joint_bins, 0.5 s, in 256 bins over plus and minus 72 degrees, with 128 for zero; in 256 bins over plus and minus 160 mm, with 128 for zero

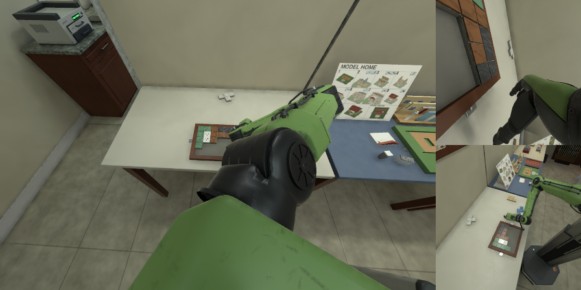R joints -52 70 116 -90 83, 170 -566 53, -48 -50 -73, 66 -75 8, 61, tips 15 -5 125, 15 99 125, 6 43 74, -10 40 66. Torso joints 802. Base. Head -59 58. Camera 84 -60 683, 27 -46 -85, -86 -51 0

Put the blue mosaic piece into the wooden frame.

128 128 128 128 128 164 128 128 128 128 128 128 128 128 128 128 128 128 128 17 126 132 128 128
